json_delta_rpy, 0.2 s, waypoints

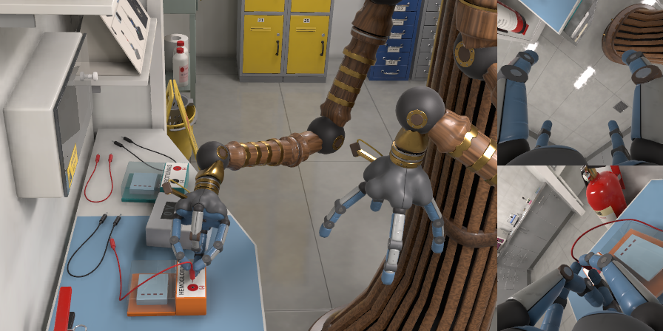R 699 219 123, 34 82 -46, -18 -43 -89, 0, tips 0 34 120, 10 1 178, 0 37 178, -10 1 178. L 372 456 317, 9 -5 -99, -31 -95 2, 195, tips 0 110 179, 110 0 179, 0 -110 179, -110 0 179. Base. Camera 927 1428 1127, -24 -82 -52, -97 26 3

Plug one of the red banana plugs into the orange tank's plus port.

{"right": {"position": {"x": 0.6, "y": 1.8, "z": -9.0}, "rotation": {"roll": -0.6, "pitch": 0.1, "yaw": -0.1}, "thumb": {"thumb_x": 0.0, "thumb_y": -0.1, "thumb_z": 0.7}, "index": {"index_x": -11.9, "index_y": 0.1, "index_z": -7.0}, "middle": {"middle_x": 0.0, "middle_y": -0.9, "middle_z": -0.4}, "ring": {"ring_x": 12.7, "ring_y": 0.9, "ring_z": -7.7}}, "left": {"position": {"x": 0.0, "y": -1.2, "z": 0.6}, "rotation": {"roll": 0.1, "pitch": -0.1, "yaw": 0.0}}, "base": {"forward": -0.2, "left": 0.9, "turn_left": 0.0}}
